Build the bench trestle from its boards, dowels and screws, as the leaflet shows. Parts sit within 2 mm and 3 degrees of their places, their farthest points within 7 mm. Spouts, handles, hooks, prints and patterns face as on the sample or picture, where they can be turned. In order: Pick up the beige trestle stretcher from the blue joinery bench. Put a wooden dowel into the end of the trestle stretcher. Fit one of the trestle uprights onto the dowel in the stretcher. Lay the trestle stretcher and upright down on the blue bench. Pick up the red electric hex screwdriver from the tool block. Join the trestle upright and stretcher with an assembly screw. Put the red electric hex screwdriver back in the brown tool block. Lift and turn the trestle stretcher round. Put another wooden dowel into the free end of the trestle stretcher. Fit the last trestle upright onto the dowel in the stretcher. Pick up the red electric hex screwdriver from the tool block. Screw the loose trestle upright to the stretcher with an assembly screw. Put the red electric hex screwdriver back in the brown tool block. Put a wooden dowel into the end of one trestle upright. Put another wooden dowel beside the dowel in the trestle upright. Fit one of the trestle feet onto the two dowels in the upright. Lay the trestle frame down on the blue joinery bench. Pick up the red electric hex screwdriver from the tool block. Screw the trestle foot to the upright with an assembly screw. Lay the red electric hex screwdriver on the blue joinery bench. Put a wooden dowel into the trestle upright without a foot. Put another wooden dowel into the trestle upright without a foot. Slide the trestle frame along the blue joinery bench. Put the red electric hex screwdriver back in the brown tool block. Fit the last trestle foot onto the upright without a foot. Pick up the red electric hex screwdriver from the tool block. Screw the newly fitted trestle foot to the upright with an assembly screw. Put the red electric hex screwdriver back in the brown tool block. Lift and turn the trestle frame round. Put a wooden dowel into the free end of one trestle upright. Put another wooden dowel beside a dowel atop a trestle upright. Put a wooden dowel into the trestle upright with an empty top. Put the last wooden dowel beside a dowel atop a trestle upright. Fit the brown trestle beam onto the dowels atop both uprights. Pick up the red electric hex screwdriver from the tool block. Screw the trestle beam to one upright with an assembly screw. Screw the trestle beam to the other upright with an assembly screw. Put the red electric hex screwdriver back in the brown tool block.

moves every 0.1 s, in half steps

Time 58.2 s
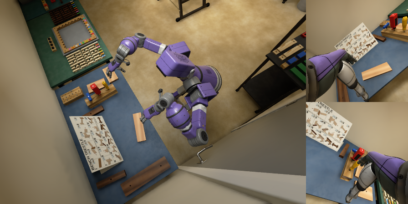C568 R417761413500600500407500462096t515488623i521606624m504606625r487607622e459752483 L483750326500600500593500538096t515512623i521394624m504394625r487393622e553737288

hold
R500496500 L500496500
R500486500e499492497 L500486500e487502500
R502472501e502480496 L502472501e480498499
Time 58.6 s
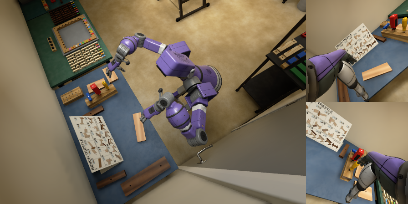C568 R417759413500600500408500462096t515488623i521606624m504606625r487607622e459751483 L483748326500600500593500538096t515512623i521394624m504394625r487393622e552737288

R502462501e504468497 L502462501e481486501
R502452501e503460495 L500454500499500502500e482478504
R500446500499500502500e502458492 L500448500e481474506
R498450499e503460495 L500450500e486470506
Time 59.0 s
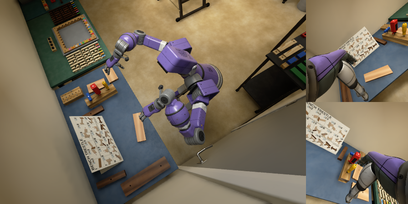C568 R418748413499600499408499462096t515488623i521606624m504606625r487607622e460743482 L483737326499600500593501538096t515512623i521394624m504394625r487393622e548733289

R500462500e504464497 L500462500e491472504
R500462500e504462497 L502464501e494470503
R500454500e504456497 L500456500e493466505
R500458500e505458498 L500458500e493466505
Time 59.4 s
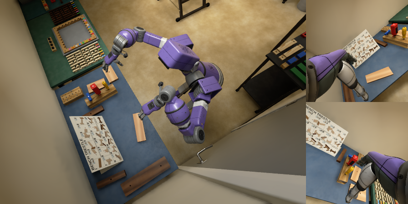C568 R418739413499600499408499462096t515488623i521606624m504606625r487607622e461734481 L483728326499600500593501538096t515512623i521394624m504394625r487393622e546726289

R500460500e505458498 L500458500e495466504
R500454500e505454498 L500454500e495462504
R500452500e507450499 L500452500e494462506
R500458500e507454499 L502458501e497464505
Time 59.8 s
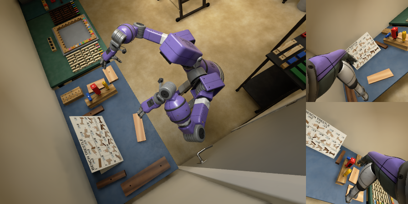C568 R418730413499600499407499462096t515488623i521606624m504606625r487607622e462725481 L483720326499600500593501538096t515512623i521394624m504394625r487393622e545718291

R502458501e507454499 L500458500e497464505
R501454498e509450500 L500456500e497462505
R500464500e509456500 L498464499e496470507
R498474499e511462501 L498472499e499474506
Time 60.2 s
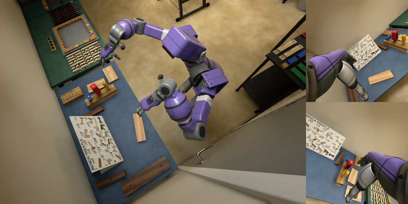C568 R418721413499600500408499462096t515488623i521606624m504606625r487607622e464715481 L483710326499600500593501538096t515512623i521394624m504394625r487393622e544711292

R498486499501500498500e510470503 L498484499e500484504
R498500499 L497498501501500498500e495498504
R497506501 Le492506502
L498498499
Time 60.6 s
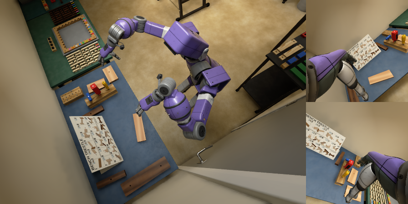C568 R417721413500600500408500462096t515488623i521606624m504606625r487607622e465711481 L483710326500600500593500538096t515512623i521394624m504394625r487393622e544710293

hold
hold
hold
B502498503
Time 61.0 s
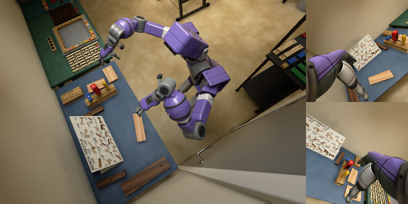C568 R417720413500600500408500462096t515488623i521606624m504606625r487607622e465711481 L483709326500600500592500538096t515512623i521394624m504394625r487393622e544710293

B506494509
B510489517
L496500503 B515484523
B519480529
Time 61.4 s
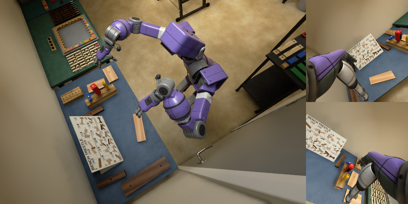C568 R411720407500600500410500457096t515488623i521606624m504606625r487607622e457711479 L482709325500600500590500543096t515512623i521394624m504394625r487393622e544710294

B522476535
B525474539
B529471544
B531469548
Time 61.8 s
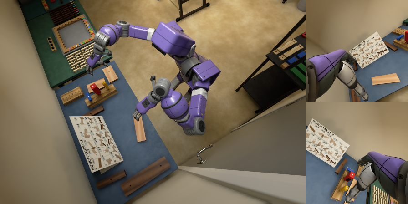C568 R400720396500600500415500448096t515488623i521606624m504606625r487607622e436711472 L479709322500600500585500552096t515512623i521394624m504394625r487393622e544710298

B533466552
B535464554
B536464554
B536464554
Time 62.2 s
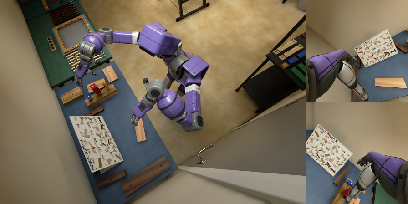C568 R383720375500600500425500434096t515488623i521606624m504606625r487607622e409711458 L474709316500600500575500566096t515512623i521394624m504394625r487393622e543710303

B536464556
B535465555
B534466553
B532467549
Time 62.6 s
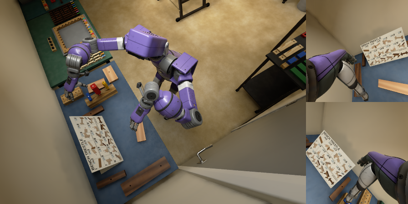C568 R372720353500600500437500422096t515488623i521606624m504606625r487607622e384711439 L471709309500600500563500578096t515512623i521394624m504394625r487393622e541710308

B530469546
B527473541
B523476537
B519480531
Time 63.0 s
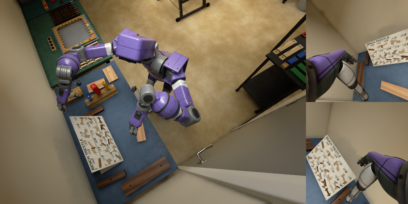C568 R366720338500600500446500416096t515488623i521606624m504606625r487607622e367711422 L469709304500600500554500584096t515512623i521394624m504394625r487393622e539710312

B516483526
B512487519
B508491512
B504496505
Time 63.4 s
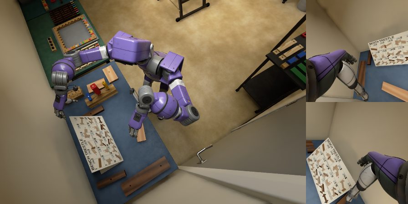C568 R364720329500600500451500413096t515488623i521606624m504606625r487607622e359711412 L469709302500600500549500587096t515512623i521394624m504394625r487393622e538710313

hold
hold
hold
hold
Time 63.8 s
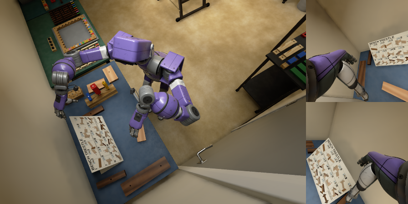C568 R364720329500600500451500413096t515488623i521606624m504606625r487607622e359711412 L470709302500600500549500587096t515512623i521394624m504394625r487393622e538710313

R516516500498502499500t500501501i500499501m500498500r500498500
R537534499496506498500t500505501i500495501m500495500r500495500
R556552496496508498500t500504501i500495501m500495500
R569562494496510495500t500504501i500496501m500495500r500496500
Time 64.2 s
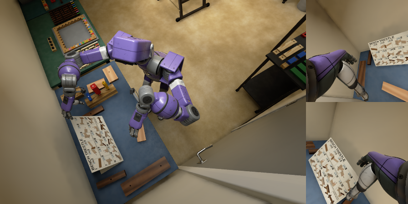C568 R373728328501600497447498415094t515492624i521601625m504602625r488602622e358714412 L469709302500600500549500587096t515512623i521394624m504394625r487393622e538710313

R576572493496514495500t500510502i500495501m500499500
R580578495496514495500t500502500i500499500m500498500
R580578495494514494500m500499500
R582578494494516494500
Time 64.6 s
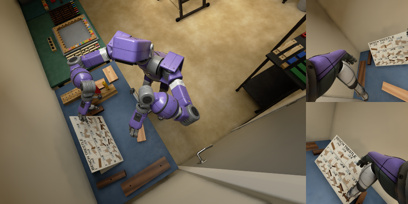C568 R390745327504600493438497421089t515495624i521599626m504600625r488600622e360721408 L469709302500600500549500587096t515512623i521394624m504394625r487393622e538710313

R582578494494516494500
R580578495494518494500
R580578495494518494500
R582578496494520494500e533524447
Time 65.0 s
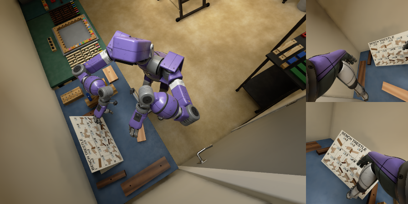C568 R408762325507599487428496431090t515495624i521599625m504599625r488600622e365731398 L469709302500600500549500587096t515512623i521394624m504394625r487393622e538710313

R582576496493520492500e534500445
R577576496492522494500e540490442
R582578496492524494500e552492432
R580576495492524494500e562494431
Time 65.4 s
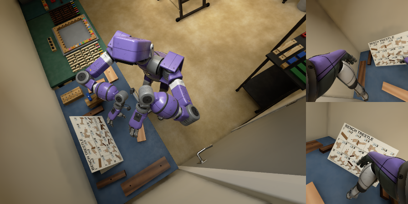C568 R425778324508598481418496444090t515495624i521599625m504599625r488600622e374730385 L469709302500600500549500587096t515512623i521394624m504394625r487393622e538710313

R581580498493526492500e572498429
R581578498493528492500e582506430
R580578499492528494500e585544446
R580576499490530493500e585574464
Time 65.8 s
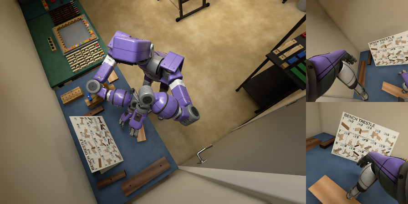C568 R443796323508596473408497462090t515495624i521599625m504599625r488600622e391734371 L469709302500600500549500587096t515512623i521394624m504394625r487393622e538710313

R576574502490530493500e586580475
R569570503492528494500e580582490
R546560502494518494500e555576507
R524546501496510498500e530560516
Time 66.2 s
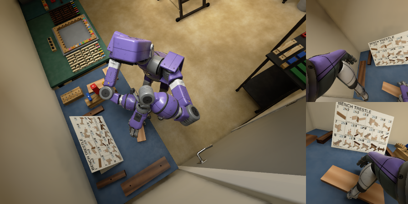C568 R455809323507594467402500478090t515495624i521599625m504599625r488600622e407751368 L470709302500600500549500587096t515512623i521394624m504394625r487393622e538710313

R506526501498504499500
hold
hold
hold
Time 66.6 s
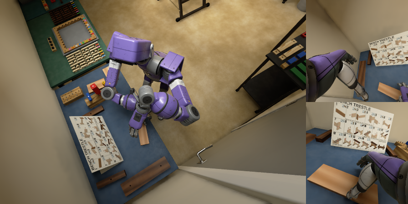C568 R455811323507594467402500479090t515495624i521599625m504599625r488600622e409755370 L469709302500600500549500587096t515512623i521394624m504394625r487393622e538710313

hold
hold
R512506486e514514503
R526512473500498500500e533524502
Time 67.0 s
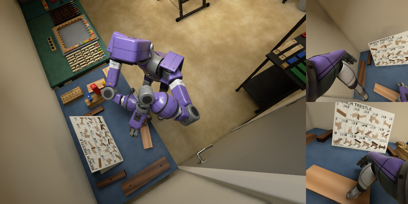C568 R457812321507594467402500479090t515495624i521599625m504599625r488600622e410756370 L469709302500600500549500587096t515512623i521394624m504394625r487393622e538710313

R535518464e543518496
R537520461e548506491
R529524466e542504493
R518528478500498500500e530510500
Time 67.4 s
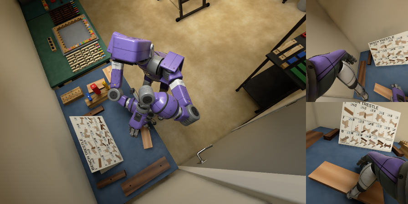C568 R464817314507594467402500478090t515495624i521599625m504599625r488600622e419758368 L469709302500600500549500587096t515512623i521394624m504394625r487393622e538710313

R509530491e518522509
R504528497e510528515
R500518500e505520512
hold
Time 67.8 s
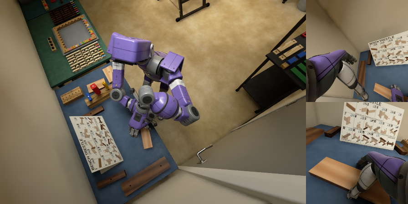C568 R464822313507594467403500478090t515495624i521599625m504599625r488600622e422763371 L469709302500600500549500587096t515512623i521394624m504394625r487393622e538710313

hold
Rt500504500i500497500m500497500r500497500
R500502500t500506500i500495500m500495500r500495500
Rt500501500i500495500m500495500
Ri500495500m500495500r500495500
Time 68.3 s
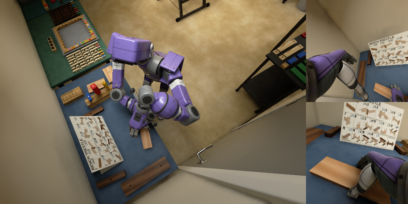C568 R464822313507594467403500478082t515497624i521594625m504595625r488598621e422763371 L469709302500600500549500587096t515512623i521394624m504394625r487393622e538710313

Ri500495500m500495500r500494500
Ri500495500m500495500r500494500
Ri500495500m500495500r499494501
Ri500495500m500495500r499494501
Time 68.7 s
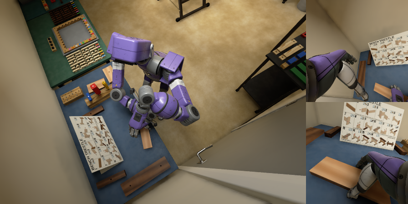C568 R464822313507594467403500478077t515496624i521588625m504588625r488594621e422763371 L469709302500600500549500587096t515512623i521394624m504394625r487393622e538710313

Ri500495500m500495500r499494501
Ri500495500m500495500
Ri500495500m500495500r500495500
Ri500495500m500495500r500495500
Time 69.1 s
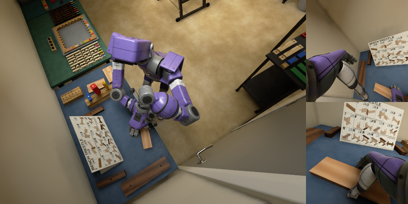C568 R464822313507594467403499478071t515496624i521582625m504582625r488590621e422763371 L469709302500600500549500587096t515512623i521394624m504394625r487393622e538710313

Ri500495500m500495500r500495500
Ri500501500m500495500r500495500
Ri500502500m500495500r500495500
Rt500508501i500496499m500499499r500493500
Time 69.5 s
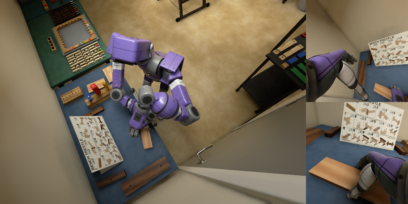C568 R464822313507594467403500478070t515495624i521581625m504578626r488587621e422763371 L469709302500600500549500587096t515512623i521394624m504394625r487393622e538710313

Rt500523502i500488499m500496499r499489500
Rt501536499i500481497m500492498r499489500
Rt502538498i499480496m500489497r499492501
Ri499479496m500487497r500498500
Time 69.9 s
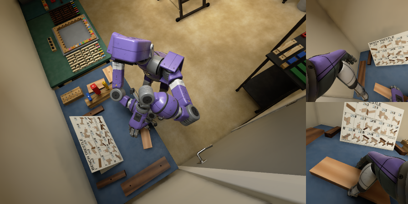C568 R464821313507594467403499477064t515500625i521579625m504579625r487580622e422763371 L469709302500600500549500587096t515512623i521394624m504394625r487393622e538710313

hold
Rt501536497r500498500
R500502500
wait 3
L490510497511498506500t500495501i500505501m500506500r500506500e504498502
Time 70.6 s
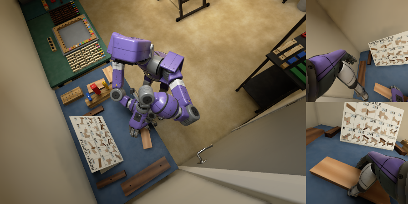C568 R464822313507594467403499477064t516500625i521579625m504579625r488580622e422763371 L469709302499600501549500587096t515512623i521394624m504394625r487393622e538710313

L480520494524498510500t500489501i500511501m500511500r500511500e510500503
L474526493531498514500t500489501i500512501m500512500r500512500e510502503
L472526492532496517500t500488500i500512500m500512500r500512500e508506502
L471528491532496517500t500488500i500511500m500512500r500512500e503514499
